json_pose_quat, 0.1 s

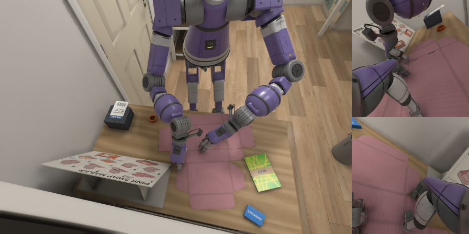R 539 -175 0, -14 5 -99, 93 -33 -15, 23, tips 16 21 106, 17 73 108, 6 44 74, -10 40 66. L 466 -25 16, 4 -9 -100, -36 93 -10, 96, tips 15 18 119, 21 -106 124, 4 -106 125, -13 -107 122. Base. Camera 813 -128 828, -53 -8 -84, 1 99 -10
{"right": {"position": [0.539, -0.175, 0.000], "rotation": [0.063, -0.813, -0.577, 0.042], "gripper": 0.023, "thumb": [0.016, 0.021, 0.106], "index": [0.017, 0.073, 0.108], "middle": [0.006, 0.044, 0.074], "ring": [-0.010, 0.040, 0.066]}, "left": {"position": [0.466, -0.025, 0.016], "rotation": [0.009, -0.182, 0.982, -0.049], "gripper": 0.096, "thumb": [0.015, 0.018, 0.119], "index": [0.021, -0.106, 0.124], "middle": [0.004, -0.106, 0.125], "ring": [-0.013, -0.107, 0.122]}, "base": [0.000, 0.000, 0.000]}

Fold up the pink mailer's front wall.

{"right": {"position": [0.538, -0.174, 0.016], "rotation": [0.065, -0.814, -0.576, 0.045], "index": [0.016, 0.073, 0.108], "ring": [-0.010, 0.041, 0.066]}, "left": {"position": [0.467, -0.025, 0.016], "rotation": [0.009, -0.182, 0.982, -0.050], "thumb": [0.015, 0.016, 0.121], "middle": [0.005, -0.106, 0.125]}}
